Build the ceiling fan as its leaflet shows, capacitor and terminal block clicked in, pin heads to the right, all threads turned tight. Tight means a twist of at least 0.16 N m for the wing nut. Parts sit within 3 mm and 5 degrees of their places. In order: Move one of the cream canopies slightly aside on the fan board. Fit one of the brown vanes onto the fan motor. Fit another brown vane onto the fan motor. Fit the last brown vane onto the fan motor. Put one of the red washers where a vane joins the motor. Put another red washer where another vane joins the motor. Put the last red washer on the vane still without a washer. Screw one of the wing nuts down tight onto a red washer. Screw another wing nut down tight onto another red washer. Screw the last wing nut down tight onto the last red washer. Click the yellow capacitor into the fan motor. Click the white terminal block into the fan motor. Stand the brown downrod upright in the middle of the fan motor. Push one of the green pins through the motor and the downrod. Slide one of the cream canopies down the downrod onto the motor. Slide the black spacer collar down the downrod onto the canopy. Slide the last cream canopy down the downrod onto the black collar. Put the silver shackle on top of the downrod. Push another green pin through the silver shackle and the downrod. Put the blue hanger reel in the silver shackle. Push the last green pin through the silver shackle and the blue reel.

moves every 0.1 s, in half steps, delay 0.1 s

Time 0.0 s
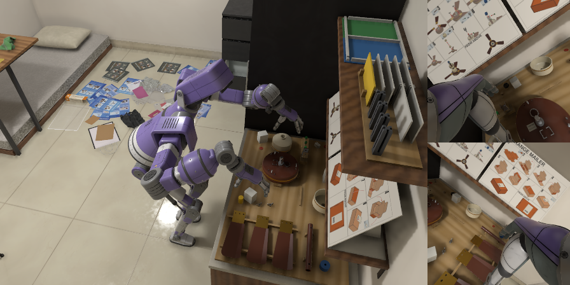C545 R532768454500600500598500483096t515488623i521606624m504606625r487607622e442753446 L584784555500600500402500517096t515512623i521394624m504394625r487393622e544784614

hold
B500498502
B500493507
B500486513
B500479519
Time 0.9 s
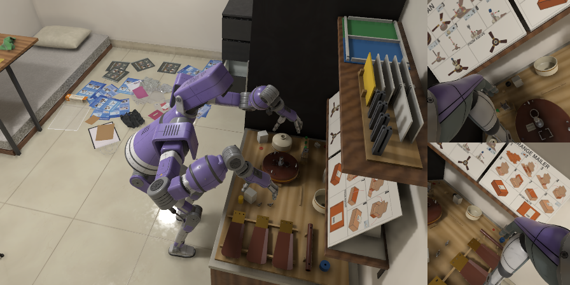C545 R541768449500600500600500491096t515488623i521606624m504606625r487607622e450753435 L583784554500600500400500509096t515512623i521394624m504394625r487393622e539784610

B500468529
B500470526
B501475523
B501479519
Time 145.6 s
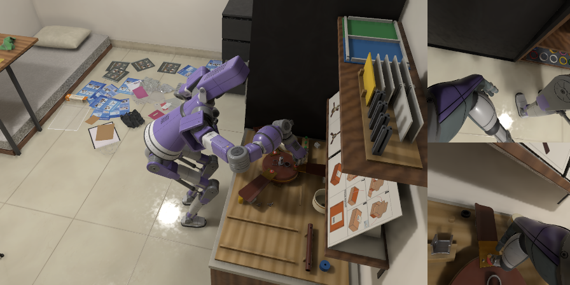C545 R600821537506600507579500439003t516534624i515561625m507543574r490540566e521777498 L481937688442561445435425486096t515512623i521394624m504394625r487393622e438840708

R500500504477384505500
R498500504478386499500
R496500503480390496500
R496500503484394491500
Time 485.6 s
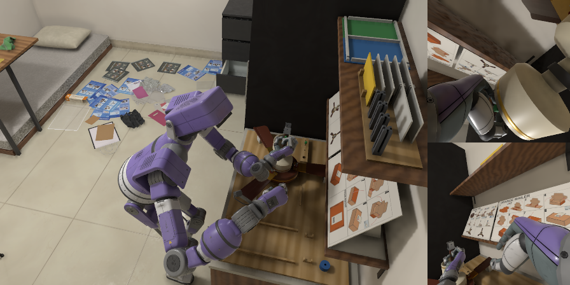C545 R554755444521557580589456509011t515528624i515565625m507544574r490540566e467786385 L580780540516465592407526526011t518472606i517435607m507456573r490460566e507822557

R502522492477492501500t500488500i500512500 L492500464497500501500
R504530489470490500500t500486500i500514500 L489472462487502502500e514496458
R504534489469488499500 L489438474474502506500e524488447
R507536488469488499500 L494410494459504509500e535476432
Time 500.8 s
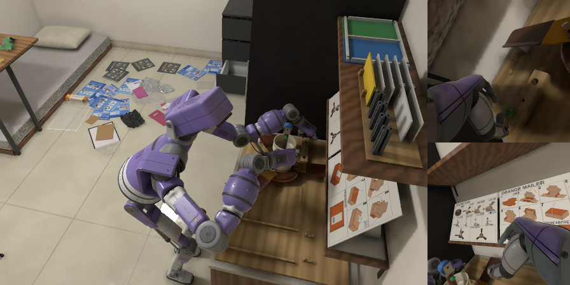C545 R569747480528561574596476483032t515515624i515579626m506543574r490540566e493756391 L622828584516594530412500547014t518474606i517433608m507456574r490460566e527804565

R485502435499498493500e438500468
R484506421500498491500e424502468
R480510403500498488500
R477512396500496488500
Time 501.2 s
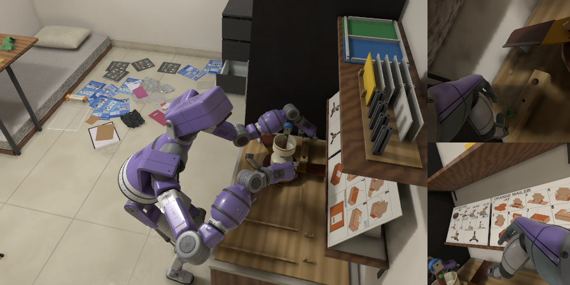C545 R565748463531559574594469485032t515515624i515579626m506543574r490540566e477756382 L622828584516594530412500547014t518474606i517433608m507456574r490460566e527804565

R477514403501496489500
R484512425500498491500
R490508451499498493500
R495504475
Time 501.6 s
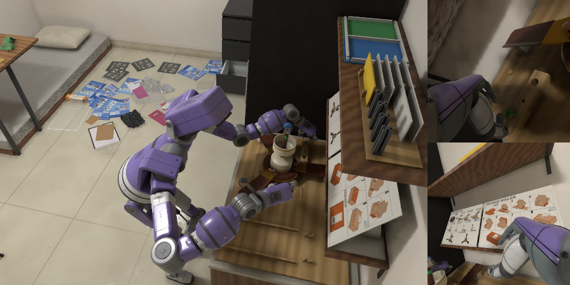C545 R561750443535556575591462487032t515515624i515579626m506543574r490540566e459758377 L622828584516594530412500547014t518474606i517433608m507456574r490460566e527804565

hold
hold
hold
hold
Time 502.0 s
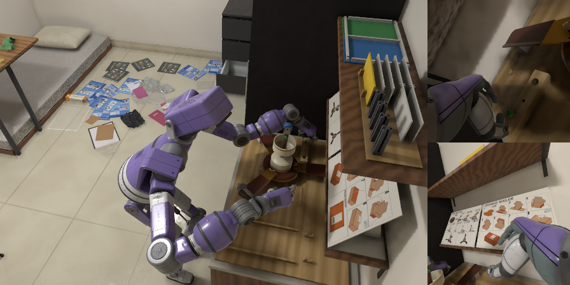C545 R561750440535556575591460487032t515515624i515579626m506543574r490540566e457758377 L622828584516594530412500547014t518474606i517433608m507456574r490460566e527804565

hold
R499502502
hold
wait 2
L501516503
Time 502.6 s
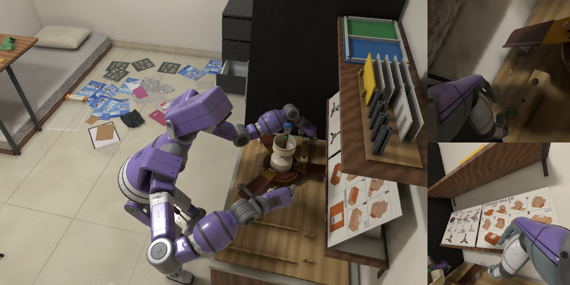C545 R560751440535556575591460488032t515515624i515579626m506543574r490540566e457758377 L622828584516594530412500547014t518474606i517433608m507456574r490460566e527804565

L502532505
L503538506
L504534505499500502500
L503530504
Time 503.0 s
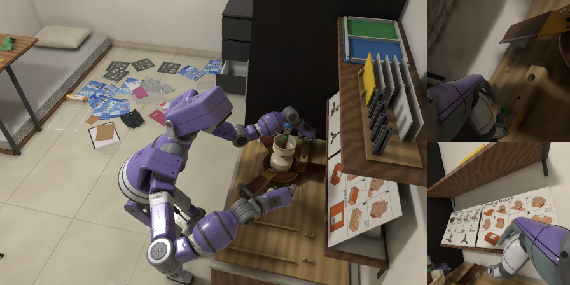C545 R560751440535556575591460488032t515515624i515579626m506543574r490540566e457758377 L622835585516594530412500547014t518474606i517433608m507456574r490460566e526804565

L501524503
L499516502
hold
hold
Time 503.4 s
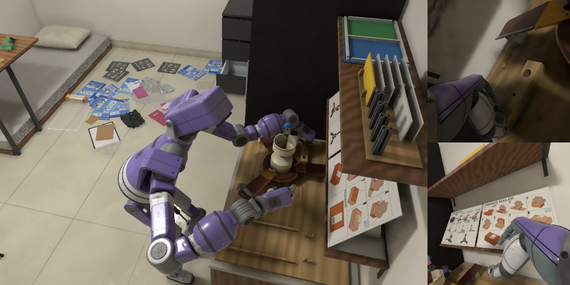C545 R560751440535556575591460488032t515515624i515579626m506543574r490540566e457758377 L623839586515594530412499547014t518474606i517433608m507456574r490460566e526805565

hold
Lt500495500i501505500
hold
Li500505500
Lt500498500i500505500
Li500505500
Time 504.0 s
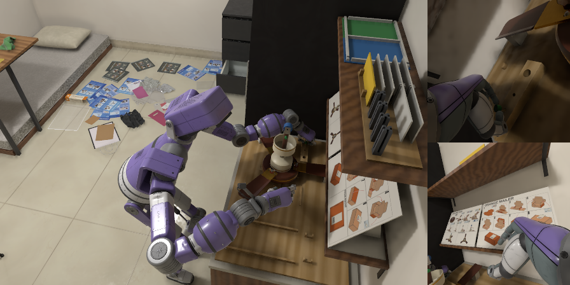C545 R560751440535556575591460488032t515515624i515579626m506543574r490540566e457758377 L623839586515594530412499547007t518469606i518438608m507456574r490460566e526805565

Lt500498500i501505500
Lt500497500i501505500
Lt500500499i500501499
Lt500498498i500502498m500500498r500500498
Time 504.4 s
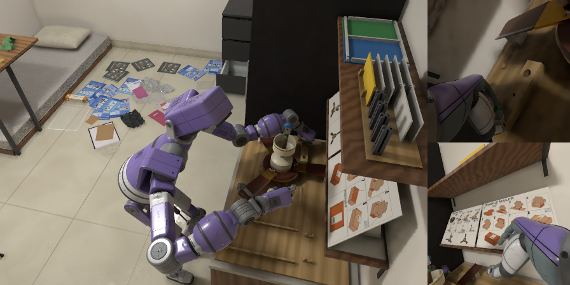C545 R560751440535556575591460488032t515515624i515579626m506543574r490540566e457758377 L623839586516594530412499547003t518468607i519442608m507456574r490460566e526805565

Lt500497498i500503498m500500497r500500497
Lt501496499m500500497
Li501504498m500500497r500500497
Lt500496499i501505498m500500497r500500497
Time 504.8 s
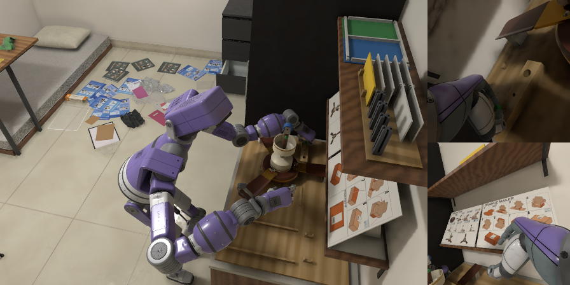C545 R560751440535556575591460488032t515515624i515579626m506543574r490540566e457758377 L623839586516594530412499547002t518467606i518442608m507456571r490460563e526805565

Lm500500497
Lm500500497r500500497
L500490500t500496498i501506497m500500497
L500470500m500500497r500499497
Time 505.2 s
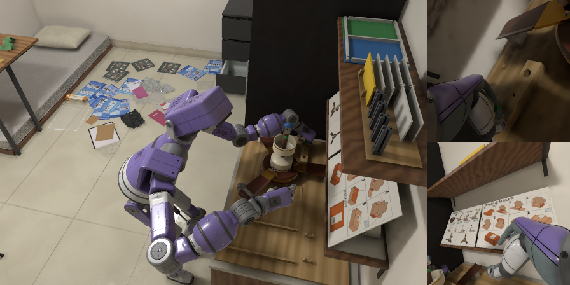C545 R560751440535556575591460488032t515515624i515579626m506543574r490540566e457758377 L623839586516594530412500547002t518467606i519442608m507456568r490460560e526805565

L499454502501500498500
L494448499m500500497r500499498e506500494
L481438497506498494500e496512491
L465426497511496488500
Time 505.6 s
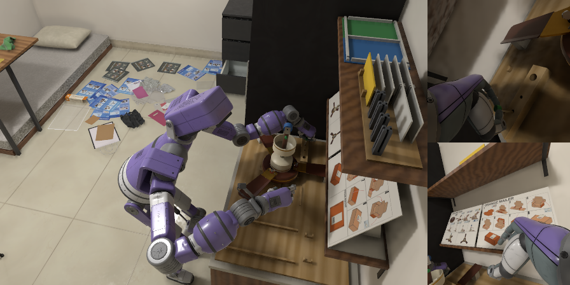C545 R560751440535556575591460488032t515515624i515579626m506543574r490540566e457758377 L622831586516594530412500547002t518466606i518442608m507456564r490459557e527804565

R500500500 L451414498516494484500m500499499r500498499
L441408495519494481500
L438400489523494478500
L439400483523492478500e480522491
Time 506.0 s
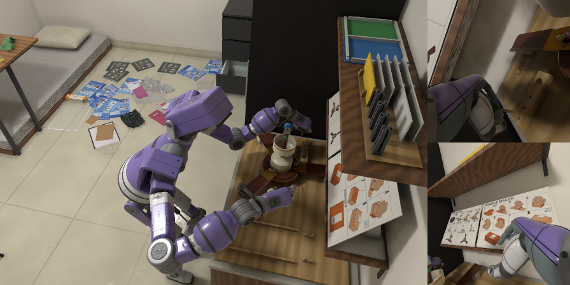C545 R561751440535556575591460488032t515515624i515579626m506543574r490540566e457758377 L613812585526587541411506544002t518466606i518442608m507455562r490457556e521811564

L439398474524492477500e486516488
L442402468527490476500e490510490
L444402461528490474500e494506490
L445406454528488474500e502502488
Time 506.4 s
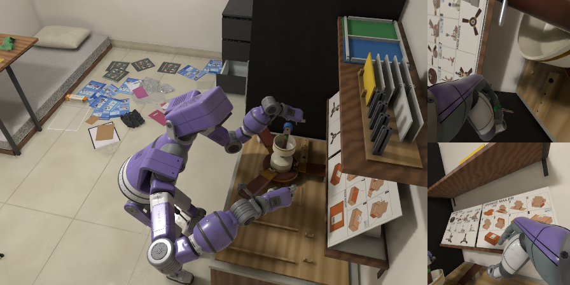C545 R561751440535556575591460488032t515515624i515579626m506543574r490540566e457758377 L600790581537572558410514541003t518466606i518442608m507455562r490457556e517814562

R500500500 L447408446530488473500e508498486
L451410439533486472500e513492484
L452416433535484473500e518488480
L454420425538484473500e521486475
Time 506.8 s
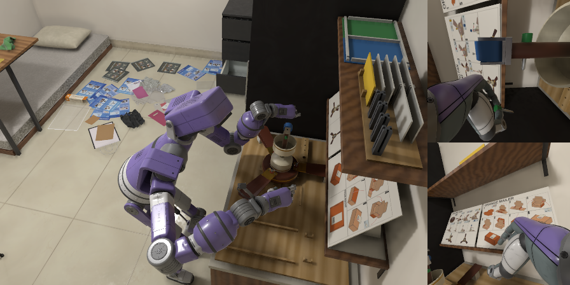C545 R560751440535556575591460488032t515515624i515579626m506543574r490540566e457758377 L589769570543549575410523537003t518466606i518442608m507455562r490457556e518814560

L459428416540482472500
L462436407544480474500
L467452402545478476500
L474470406544478478500
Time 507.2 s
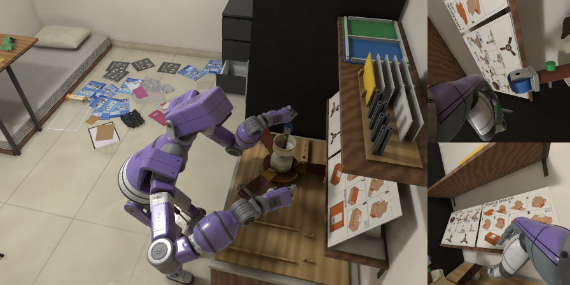C545 R560751440535556575591460488032t515515624i515579626m506543574r490540566e457758377 L580752553539516591411530533003t518466606i518442608m507455562r490457556e523811553

L483492418539480483500
L491510433534484489500e500498487
L497530444528484495500e496504491
L502548451526484498500e490510493
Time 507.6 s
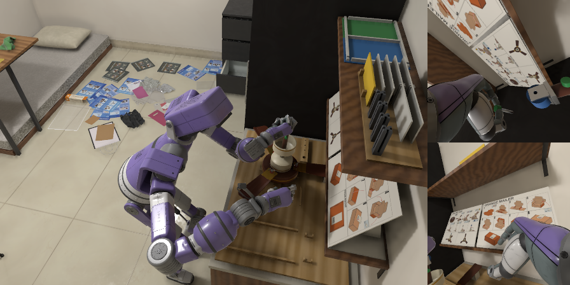C545 R560751440535556575591460488032t515515624i515579626m506543574r490540566e457758377 L575748535525484595410533529003t518466606i518442608m507455562r490457556e524810547

L506560460521488500500e484514496
L509564475514492503500e483516502
L510560490509494505500
L509550496505496503500
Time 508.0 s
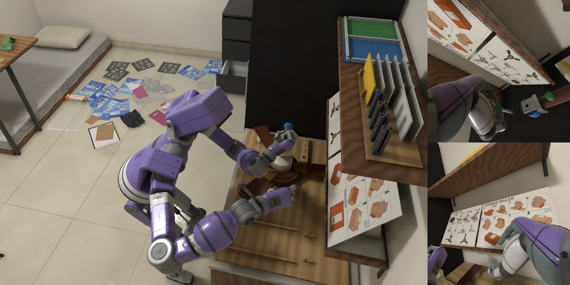C545 R560751440535556575591460488032t515515624i515579626m506543574r490540566e457758377 L576759526516469594408529525003t518466606i518442608m507455562r490457556e521812546

L505534498502498501500
L503516499501498503500
hold
hold
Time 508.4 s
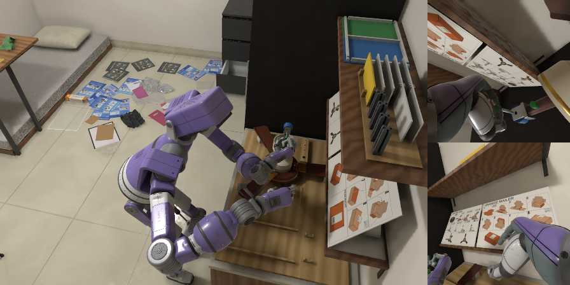C545 R560751440535556575591460488032t515515624i515579626m506543574r490540566e457758377 L577767525514467593406526524003t518466606i518442608m507455562r490457556e519814547

L501500510500502500500
L502500517501504498500
hold
hold
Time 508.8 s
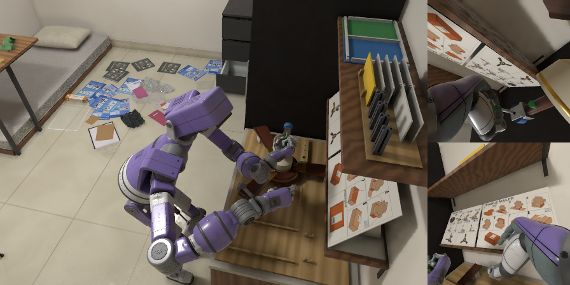C545 R560751440535556575591460488032t515515624i515579626m506543574r490540566e457758377 L577767527515467593407526525003t518466606i518442608m507455562r490457556e518815549

hold
L503500504
L504500509
L503500511
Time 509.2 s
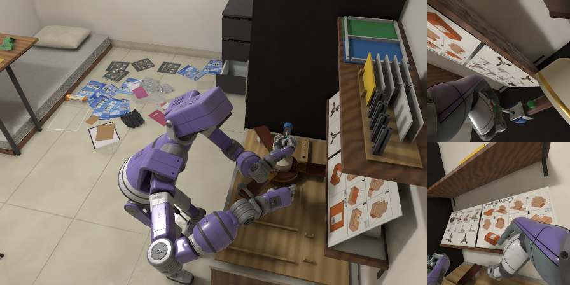C545 R560751440535556575591460488032t515515624i515579626m506543574r490540566e457758377 L578767528516466593407526525003t518466606i518442608m507455562r490457556e518815550

L503500511
L503500511
L502500513
hold
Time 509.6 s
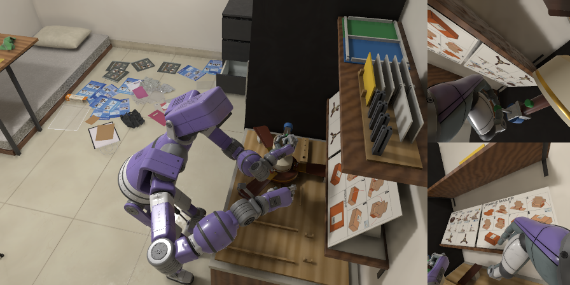C545 R560751440535556575591460488032t515515624i515579626m506543574r490540566e457758377 L578767530516466593407526525003t518466606i518442608m507455562r490457556e518815552

L501500503
hold
hold
L502500508
L504498518
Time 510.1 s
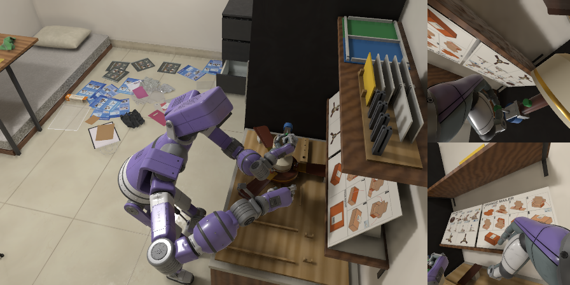C545 R560751440535556575591460488032t515515624i515579626m506543574r490540566e457758377 L579767531516466593407526525003t518466606i518442608m507455562r490457556e518815553

L505500521
L505500521
L504500518
L503500515
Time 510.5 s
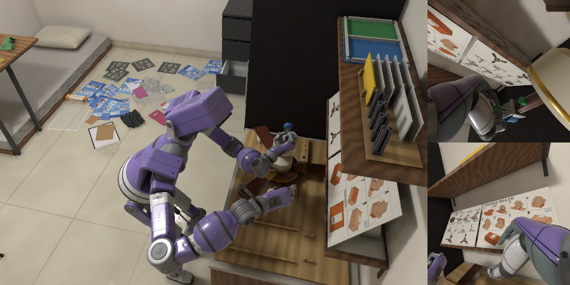C545 R560751440535556575591460488032t515515624i515579626m506543574r490540566e457758377 L579767535516467593407526525003t518466606i518442608m507455562r490457556e518815556

L504500514
L504500514
Le502494513
L501500503
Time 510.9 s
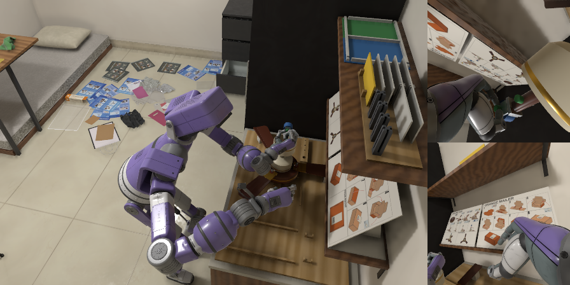C545 R560751440535556575591460488032t515515624i515579626m506543574r490540566e457758377 L580767538516466593407526525003t518466606i518442608m507455562r490457556e517815558

hold
hold
Lt501498499i501505498
Lt500499500i500502499
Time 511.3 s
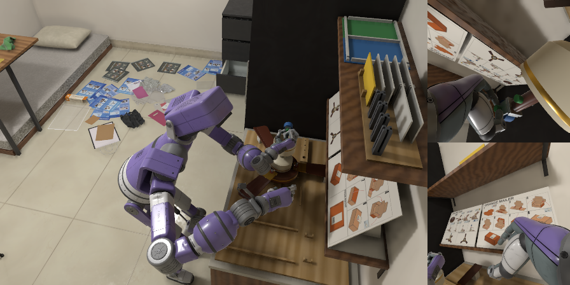C545 R560751440535556575591460488032t515515624i515579626m506543574r490540566e457758377 L580767539516466593407526525003t518466606i518442608m507455562r490457556e518814559

Lt500501500i500499500
Lt500502500
Lt500502500i500498500
Lt500503500i500497500
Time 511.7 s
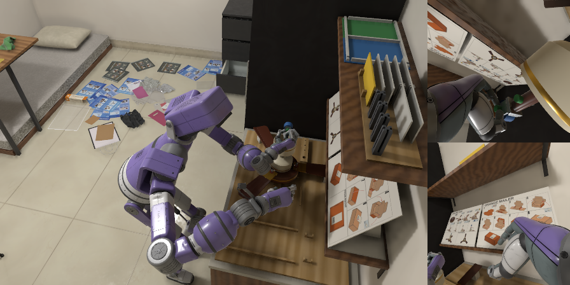C545 R560751440535556575591460488032t515515624i515579626m506543574r490540566e457758377 L580767539516467593407526525004t518468606i518441608m507455562r490457556e518814559

Lt499505500i499493500m500501502r500501502
Lm500501506r500501505
Lt499502500r500501505
Lm500500506r500501505
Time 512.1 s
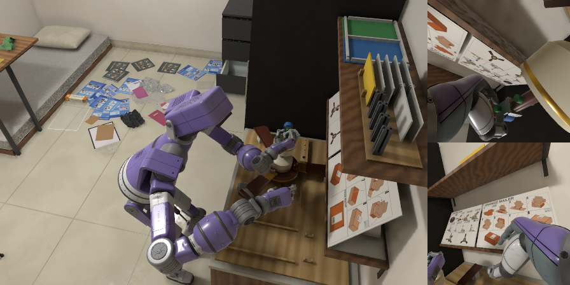C545 R560751440535556575591460488032t515515624i515579626m506543574r490540566e457758377 L580767539516467593407526525012t517473606i518435608m507456565r490457558e518814559

Lt500499500i500500499m500500506r500501505
Lr500501504
Lm499500503r500501503
Lr500501502
